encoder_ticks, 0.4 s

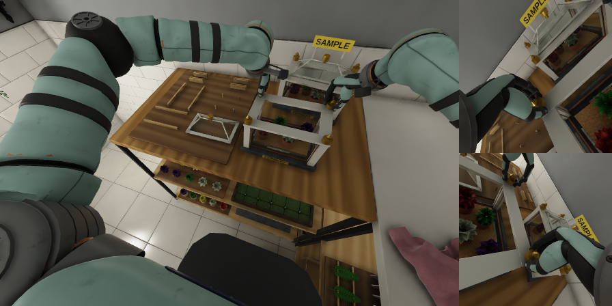R joints 78 48 -49 86 93 -81 38, 624 -115 150, 0 -1 -100, 81 59 -1, 17, tips 11 25 104, 17 56 106, 3 54 105. L joints 106 49 -90 88 89 -72 88, 634 103 150, -1 1 -100, -100 3 1, 17, tips 14 -25 104, 19 -54 105, 5 -55 105. Torso joints 204. Base. Head 20 47. Camera 158 27 492, 50 23 -83, 34 -94 -6
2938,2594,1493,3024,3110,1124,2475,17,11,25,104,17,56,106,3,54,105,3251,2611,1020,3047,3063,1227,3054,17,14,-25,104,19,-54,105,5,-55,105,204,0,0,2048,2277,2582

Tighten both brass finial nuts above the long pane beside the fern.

3047,2545,1341,3062,3009,828,3300,2,15,34,102,17,48,104,3,52,104,3103,2632,1222,2911,3374,1338,2118,2,13,-33,102,19,-50,104,6,-51,103,204,0,0,2048,2275,2582
